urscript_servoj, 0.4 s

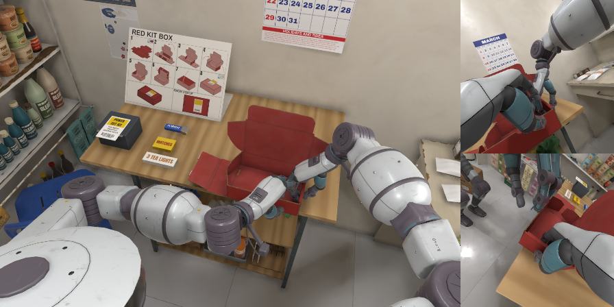R joints 128 54 -96 83 115 -76 -67, 778 -327 852, 1 -21 -98, -5 98 -21, 6, tips 30 74 140, 30 101 155, 6 99 156. L joints 100 14 -77 120 -1 -81 78, 675 -249 931, 53 -34 -77, -76 22 -62, 29, tips 22 -27 153, 30 -88 155, 7 -66 148. Torso joints 298. Base. Camera 75 -253 1720, 67 18 -72, 28 -96 2
servoj([2.2358, 0.9425, -1.6727, 1.4562, 2.0133, -1.3351, -1.1733]) # right
rq_move(243) # right
set_thumb([0.030, 0.074, 0.140]) # right
set_index([0.030, 0.101, 0.155]) # right
set_middle([0.006, 0.099, 0.156]) # right
servoj([1.7452, 0.2478, -1.3505, 2.1020, -0.0146, -1.4203, 1.3686]) # left
rq_move(192) # left
set_thumb([0.022, -0.027, 0.153]) # left
set_index([0.030, -0.088, 0.155]) # left
set_middle([0.007, -0.066, 0.148]) # left
set_torso([0.298])
set_base([0.000, 0.000, 0.0000])

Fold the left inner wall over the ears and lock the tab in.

servoj([2.2266, 0.9315, -1.6938, 1.4533, 1.9803, -1.3258, -1.1583]) # right
rq_move(255) # right
set_thumb([0.032, 0.093, 0.126]) # right
set_index([0.030, 0.086, 0.154]) # right
set_middle([0.006, 0.088, 0.155]) # right
servoj([1.8279, 0.4710, -1.2721, 2.2200, 0.3063, -1.3432, 1.1952]) # left
rq_move(169) # left
set_index([0.030, -0.089, 0.155]) # left
set_middle([0.006, -0.088, 0.155]) # left
set_torso([0.299])
set_base([0.000, 0.000, -0.0004])
